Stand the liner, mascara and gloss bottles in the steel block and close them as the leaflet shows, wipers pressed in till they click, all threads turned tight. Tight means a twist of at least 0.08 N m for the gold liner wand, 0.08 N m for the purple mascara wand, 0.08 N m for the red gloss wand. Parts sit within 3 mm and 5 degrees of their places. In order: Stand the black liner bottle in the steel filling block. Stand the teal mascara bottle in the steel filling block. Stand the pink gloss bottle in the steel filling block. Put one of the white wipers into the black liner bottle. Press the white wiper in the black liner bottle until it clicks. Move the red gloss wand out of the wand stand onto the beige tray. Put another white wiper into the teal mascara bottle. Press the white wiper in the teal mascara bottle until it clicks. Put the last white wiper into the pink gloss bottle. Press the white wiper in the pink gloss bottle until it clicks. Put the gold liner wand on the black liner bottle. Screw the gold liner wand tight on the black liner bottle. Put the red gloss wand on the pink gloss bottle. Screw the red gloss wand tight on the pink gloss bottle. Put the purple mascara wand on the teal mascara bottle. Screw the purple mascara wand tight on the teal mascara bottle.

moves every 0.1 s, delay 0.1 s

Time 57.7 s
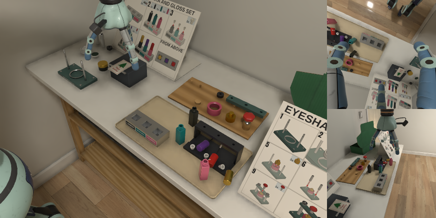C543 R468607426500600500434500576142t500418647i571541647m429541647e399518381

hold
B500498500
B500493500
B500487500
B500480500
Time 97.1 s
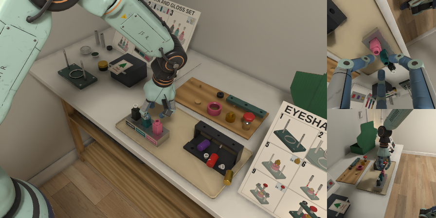C543 R496658417480596521413473541036t500474647i523513647m477513646e456539371

R529501469503545513500
R530500468503547514500
R529500469504545514500
R529501469504546514500
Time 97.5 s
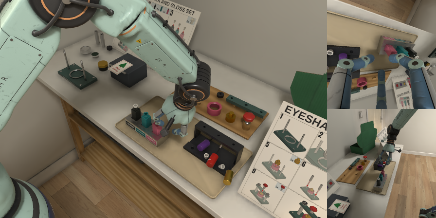C543 R509658404482590540466456583037t500474647i523513647m477513646e463541361

R527503471504545514500
R526504472505546514500
R523506475506545514500
R520508478506545514500
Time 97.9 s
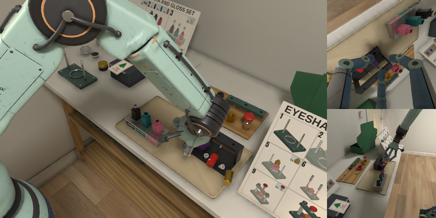C543 R521659392496583555536450579037t500474647i523513647m477513646e468542352

R517511480507546514500
R515513483508545513500
R512515486508544512500
R510516488508542512500
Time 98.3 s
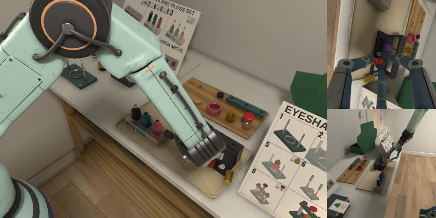C543 R530664384519578560585457530037t500474647i523513647m477513646e470544348

R506513491507533509500
R504508495505521505500
R502504498502510502500
hold
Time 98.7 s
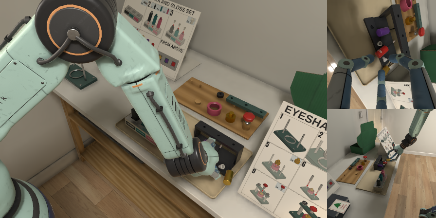C543 R533669380534576555594467487037t500474647i523513647m477513646e471545348

R500500501500500500500
hold
hold
R502503504499500500500
R504508509498500501500
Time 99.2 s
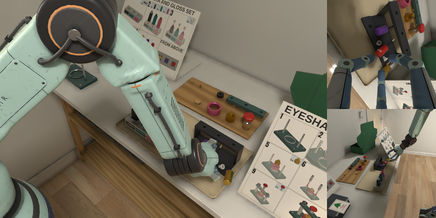C543 R533669381535576555594468486037t500474647i523513647m477513646e471545349

R508514514498500501500
R509518516498501501500
R509518514
R507515511
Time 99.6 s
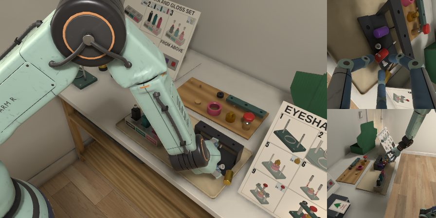C543 R536675387534578553594469486037t500474647i523513647m477513646e475551354

R504511506
R502506504
R501503502
hold
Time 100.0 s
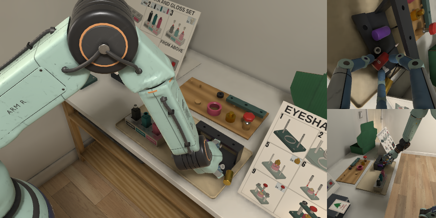C543 R538679389534578553594469486037t500474647i523513647m477513646e477554355

hold
hold
Rt500505500i496497500m504498500
hold
Rt500505500i496497500m504498500
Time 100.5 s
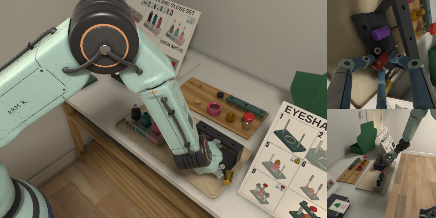C543 R538680389534578553594469486031t500477647i520512647m479512646e477554355

Rt500505500i496498500m504498500
Ri496498500m504498500
Rt500501499i499500499m501499499
Rt500504498i496498498m505496497
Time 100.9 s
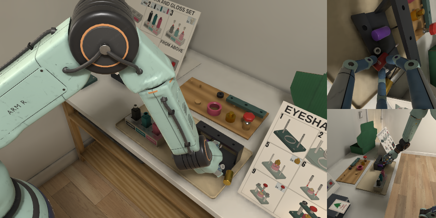C543 R538679389534578553594469486024t500480647i516509646m482512647e477554355

Rt500507497i492496496m509493495
Rt500508496i491495495m510493495
Ri494496497
R499498499t500507497i496498498m507493496
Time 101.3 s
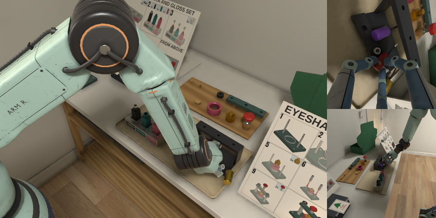C543 R538679389534578553594469486019t500482646i512507643m484512646e477554355

R498495497t500505498i499499500m506493497
R495489492
R491483484i501500501m505492497
R484480485500493500500
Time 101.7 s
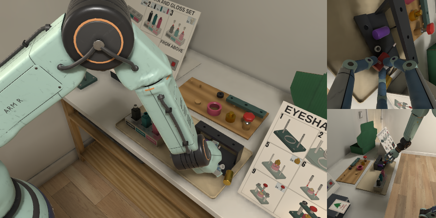C543 R536675386534578552594468486018t500482646i511506644m483511646e474550352

R475483494501482499500
R474489504501476499500t500507497i498499499m507491496
R478495511501475499500t500508497i497499498m508490495
R480502517501474500500i496499498
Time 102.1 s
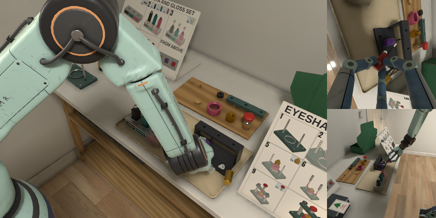C543 R525669386518577561593466514018t500482646i511506643m483511646e471546350

R478507522501469501500i497499499m509490495
R480512521500472501500i499499500
R485515515500480501500t500508496
R490517509500486501500t500507497i502501501m507490496
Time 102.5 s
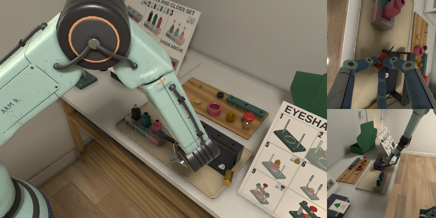C543 R516674395493577563581467549017t500482646i509506643m483511646e476552353

R494518506500491501500t500505498i505503502m504493497
R496516504501495501500t500504499i506504503m503494498
R498511502i502501501m504495498
R500504500
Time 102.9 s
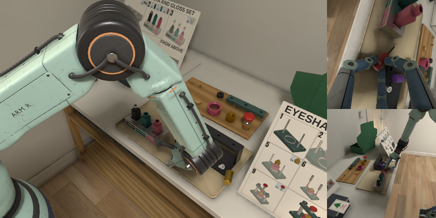C543 R514681396486576563576468556021t500481647i514509645m482511646e480558355

hold
hold
R500501500
hold
R500500500t500502499m502497499
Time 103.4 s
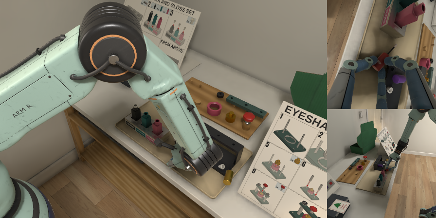C543 R514681396486576563576468556021t500481647i513508645m482511647e480558355

Rt500499500m501500500
Rt500498500i502501500m498501500
Rt500496500i504502500m496502500
Rt500493500i507504501m494503500
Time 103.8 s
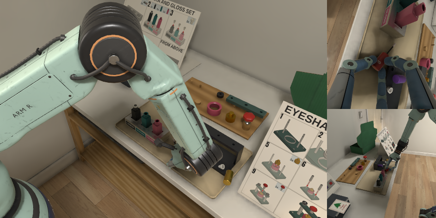C543 R514681396486576563576468556024t500479647i514508645m481512647e480558355

Rt500495500i507504501m496502500
Rm498500500
Ri503502501
R500499500i502501501
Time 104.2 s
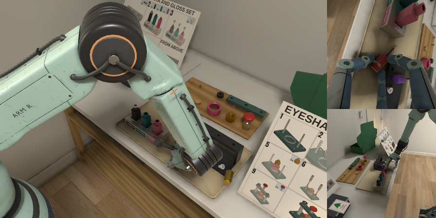C543 R514681396486576563576468556036t500474647i521512646m477514647e480558355

R500497500
R502492500498503500500
R506486499496508501500
R514482497494518501500
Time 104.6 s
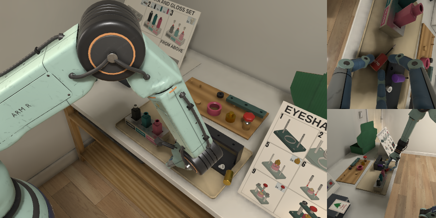C543 R515679396488578562578469554037t500474647i522513647m477513647e477555355

R522482494490530502500
R526484492490537502500
R528486492491539500500
R524489493494534499500
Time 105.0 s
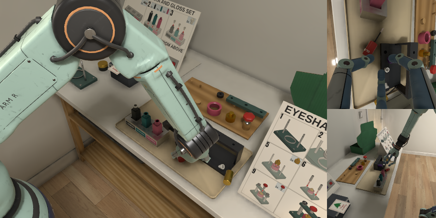C543 R525671393512585551596476517037t500474647i522513647m477513647e469545356

R516493496497524499500
R509496497498514499500
hold
hold
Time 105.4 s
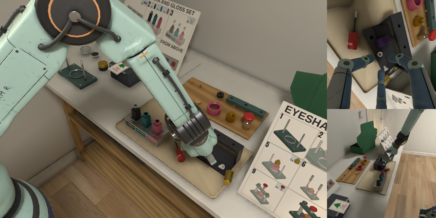C543 R532669391528587541596475488037t500474647i522513647m477513647e466543358

hold
R502505503t500502499i498499499m503499499
R504511506t500504498i495497498m505497498
R506518508t500502499i498499499m502499499
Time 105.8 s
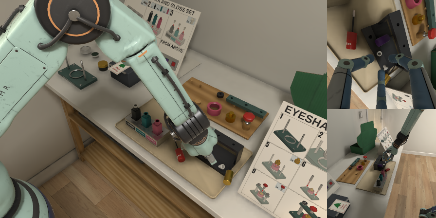C543 R532670392528587541596475488034t500475646i522513646m478513646e468545359

R508522510t500502499i497498499m503499499
R507520510t500501500
R505516508
R503511505t500501500m501499500
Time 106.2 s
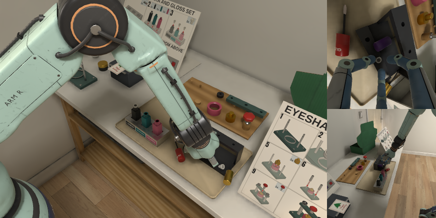C543 R535679396527587541596475488028t500477645i518510645m481511645e473552362

R502507503t500501501i501500501m500500501
Ri499500500m501499500
Ri500500501m500500501
R501501500t500501500i497499500m503498500
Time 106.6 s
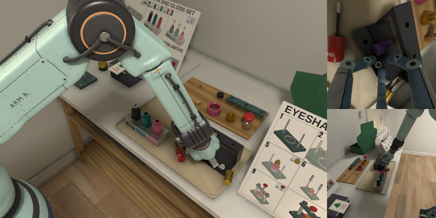C543 R536681397528587541596475488026t500479646i518510645m482511646e474553363

Ri497498499m503498499
Rt500501500m503498499
Rt500502501i498499501m502498501
Rt500502501
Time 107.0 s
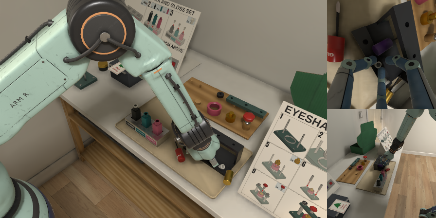C543 R536681397528587541596475488021t500480645i515509645m485509645e474554363

Rt500503501i498499501m502499501
Rt500504500i497498500m504498500
Rt500500499i499499500m502499499
Rt500501499i497498499m504497498
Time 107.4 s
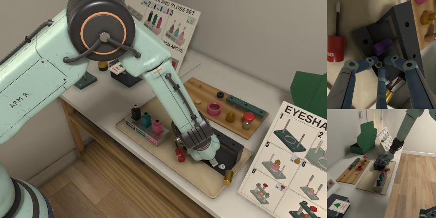C543 R536681397528587541596475488016t500484646i513508646m486509647e474553363

R500499500i498499498
R500497500t500503499i497498498m504497498
R499491499i498499499m503497498
R497482495
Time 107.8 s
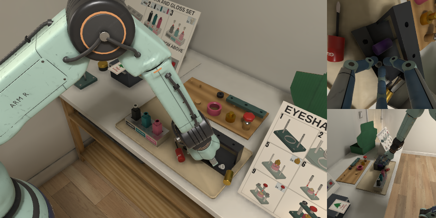C543 R536680397528587541596475488013t500483646i511506645m488508646e473552362

R490476496500499500500m502496499
R478474505500495500500
R466475517500490500500
R458479527499487500500
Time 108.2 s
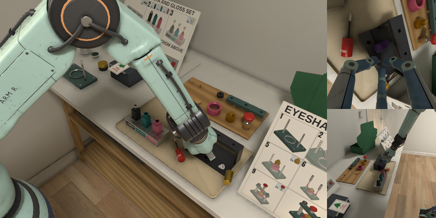C543 R529670398526587543596475493013t500483646i510506644m488508646e465542361

R453482534499485501500
R452483536499484501500
R452483536500484501500
R452482536500484500500
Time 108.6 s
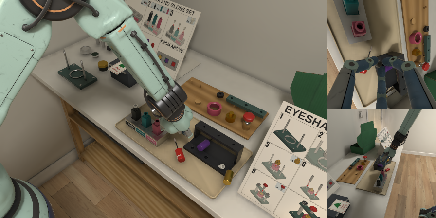C543 R508662412516587546596475515013t500483646i510506644m488508647e453534366

R454485534501485500500
R457492532501486501500
R467500525501489501500m502495498
R482507514
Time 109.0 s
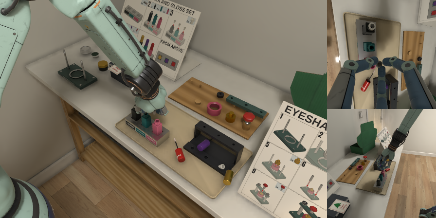C543 R489657426506587549590474534013t500483646i510506644m487508646e445531370

R494509504501497500500
hold
R500501500500500501500
R500500500
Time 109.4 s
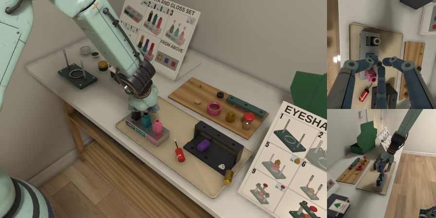C543 R486659428504587550589474538013t500483646i510506644m487507646e446532371

hold
R500500500501500499500
R499501500503500498500
R499502499504500498500
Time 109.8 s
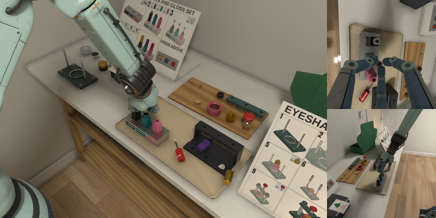C543 R486659429505586550589473537013t500483646i510506644m487507646e446532371

R499505498503500498500
R500507498502500498500
R500508499
R499508500
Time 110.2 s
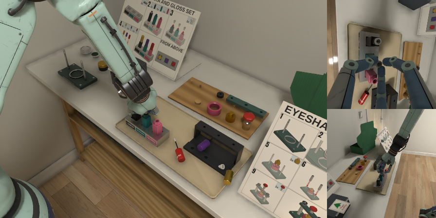C543 R486662428507584554588469536013t500483646i510506644m487507646e448533372

R499506500
R500504500
hold
hold
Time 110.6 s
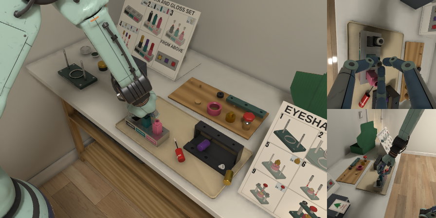C543 R486664428507584554588469536012t500483646i510506644m487507646e449534373

Rm501497499
Rt500501500m501499500
Rt500499500i501500500m499500500
R500500500t500497500i503502500m498501500
Rt500496500i504502500m496501500
Rm497501500
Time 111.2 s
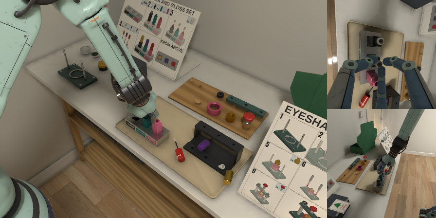C543 R486664428507584554588469536018t500480646i512507644m485508647e449534373

Rt500499500i504502501m497502500
Ri504503502m498502500
Ri504503502
Rm499501500
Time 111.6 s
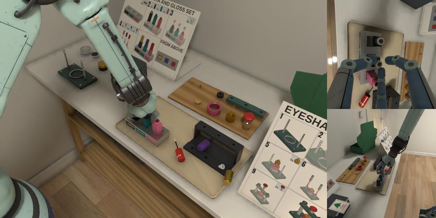C543 R486664428507584554588469536025t500479646i517510646m482511647e449534373

Rt500499501
R500498499i501500500
R500495498i501500500
R499493498497500500500
R499493499492500501500
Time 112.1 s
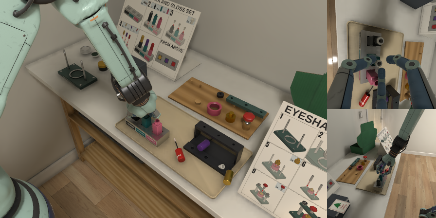C543 R486662427507584553588470536027t500478647i518510646m482511647e447533372

R500494501489500502500
R501496502489500502500
R501498502489500501500
R500499502488500501500
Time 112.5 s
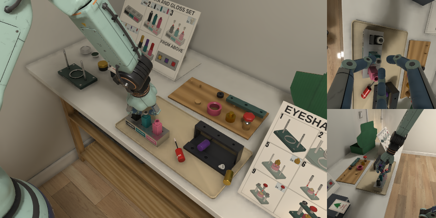C543 R486660427505591540589477540027t500478647i518510646m482511647e444532373

R500499503486500502500
R500500503484500503500
R500502502480500503500
R500503502478500503500
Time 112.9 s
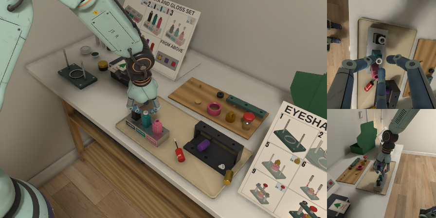C543 R485660428502598519589490544027t500478647i518510646m482511647e444534378

R501502502484500501500
R501501501493500500500
hold
R500500499
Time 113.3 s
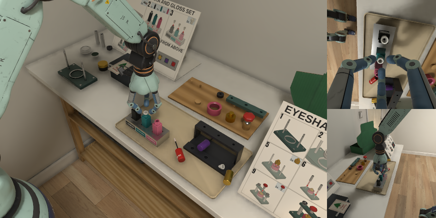C543 R486661428500600500589500545027t500478647i518510646m482511647e445538383

Rt500505499i497499500m503498500
Rt500506499i496498500m504497500
R500501499t500506500i496498500m504497500
Rt500504500i496497500m504497500
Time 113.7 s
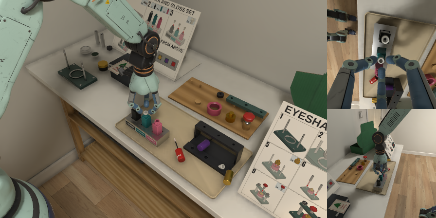C543 R486661428500600500589500545019t500483646i516509647m484509647e445537383

R500501499t500504500i496497500m505497500
R500501499t500505500i496498500m505497500
R500502499t500505500i496498500m505497500
R500503499t500505500i496498500m505497500
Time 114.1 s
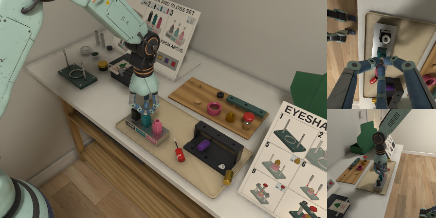C543 R486662427500600500589500545008t500489647i511506647m490506647e445538383

R500504499t500505500i496497500m505497500
R500505500t500505500i495497500m505497500
R500508500
Rt500502498i496498497m505498497
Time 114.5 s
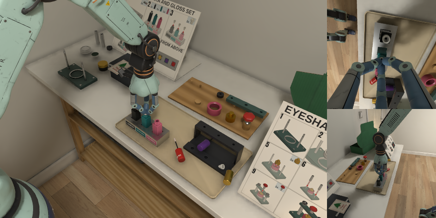C543 R486662427500600501589499545001t500493647i509505648m492504648e445538383

R499508499t500507496i490495494m511494493
Rt500512492i484491489m517491488
Rt500514492i482490488m519490487
Rm518490488
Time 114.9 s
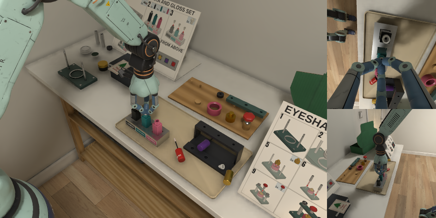C543 R486663427500600501589499545001t500493647i509505647m493504647e445538383

R500503499t500509494i487493491m513493491
R501499499t500497498i498499496m501500496
R511494492501497501500t500488500i508505499m490506499
R525490482503493502500t500487501i510506501m488507501
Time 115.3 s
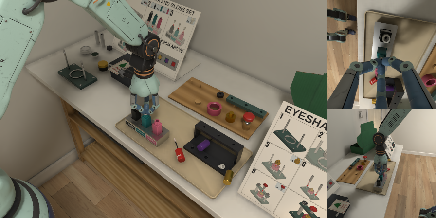C543 R488662426500600501588500547005t500489645i509505645m492504645e446538382

R537494474504489502500i510506502
R544502470504487502500i505503501m495503501
R546507468505486502500
R547508467505486502500
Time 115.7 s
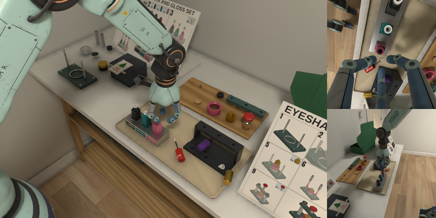C543 R505661414495600507578499562026t500479647i519510647m482510647e455540375

R548507466505486502500
R547507468506487501500
R547507468506487500500
R546508467506486500500
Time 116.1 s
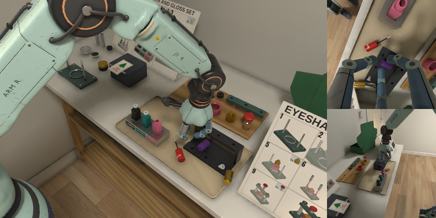C543 R526664399490598515564495577026t500479647i519511647m482510647e468549367

R546508467506486500500
R544507469506487500500
R535506476505490500500
R524504483503493500500
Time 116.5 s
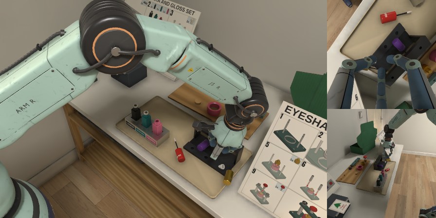C543 R544667386486597521548488587026t500479647i519511647m482510647e481562359

R512502492
R504501497501499499500
hold
hold
